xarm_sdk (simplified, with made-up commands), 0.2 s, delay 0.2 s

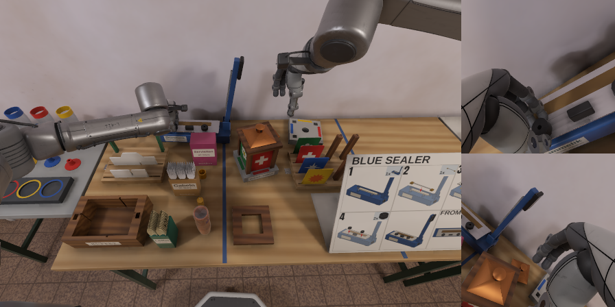R 583 -114 323, 0 0 -100, 98 19 0, 64, tips 12 11 134, 26 91 135, 7 91 136, -11 43 71. L 734 250 81, -1 1 -100, -99 -15 1, 18, tips 16 -35 133, 26 -70 136, 6 -68 135, -11 -43 66. Base. Head 2 50. Camera 133 4 653, 64 3 -77, 4 -100 0
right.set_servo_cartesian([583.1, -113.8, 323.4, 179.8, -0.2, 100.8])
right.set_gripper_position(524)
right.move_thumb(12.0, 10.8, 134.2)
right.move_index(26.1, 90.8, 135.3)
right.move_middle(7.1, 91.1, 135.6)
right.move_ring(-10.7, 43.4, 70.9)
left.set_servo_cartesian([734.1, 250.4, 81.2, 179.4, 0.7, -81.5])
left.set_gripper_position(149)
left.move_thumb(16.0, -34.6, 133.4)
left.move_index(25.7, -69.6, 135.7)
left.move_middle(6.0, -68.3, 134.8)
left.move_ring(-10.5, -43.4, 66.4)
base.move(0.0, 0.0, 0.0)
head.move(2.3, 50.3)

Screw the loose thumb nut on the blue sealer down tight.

right.set_servo_cartesian([583.2, -113.5, 323.4, 179.9, -0.2, 100.8])
right.set_gripper_position(527)
right.move_thumb(11.6, 10.2, 134.1)
right.move_index(26.0, 90.9, 135.4)
right.move_middle(7.1, 91.3, 135.6)
right.move_ring(-10.7, 43.3, 70.3)
left.set_servo_cartesian([734.2, 251.1, 81.6, 179.5, -0.3, -127.4])
left.set_gripper_position(24)
left.move_thumb(16.9, -52.8, 127.5)
left.move_index(23.9, -58.2, 132.5)
left.move_middle(6.3, -59.8, 131.8)
left.move_ring(-10.5, -44.4, 61.5)
